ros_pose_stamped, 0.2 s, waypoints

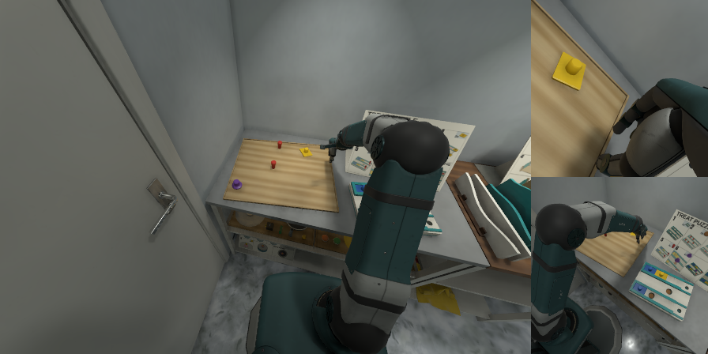R 684 -44 86, 0 -6 -100, 100 -1 0, 18, tips 15 24 124, 15 70 126, 6 43 74. Base. Camera 17 183 678, 64 9 -76, 14 -99 0
pose: {position: {x: 0.6842, y: -0.0437, z: 0.0859}, orientation: {x: 0.712, y: 0.702, z: -0.020, w: 0.020}}
gripper: {position: 0.0176}
thumb: {thumb_x: 0.0149, thumb_y: 0.0240, thumb_z: 0.1242}
index: {index_x: 0.0150, index_y: 0.0700, index_z: 0.1257}
middle: {middle_x: 0.0064, middle_y: 0.0432, middle_z: 0.0737}
base: {forward: 0.0000, left: 0.0000, turn_left: 0.000}

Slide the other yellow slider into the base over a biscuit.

pose: {position: {x: 0.6965, y: -0.0220, z: 0.0859}, orientation: {x: 0.656, y: 0.751, z: -0.045, w: 0.051}}
gripper: {position: 0.0179}
thumb: {thumb_x: 0.0151, thumb_y: 0.0242, thumb_z: 0.1243}
index: {index_x: 0.0148, index_y: 0.0698, index_z: 0.1257}
middle: {middle_x: 0.0064, middle_y: 0.0433, middle_z: 0.0740}
base: {forward: 0.0001, left: 0.0000, turn_left: 0.000}
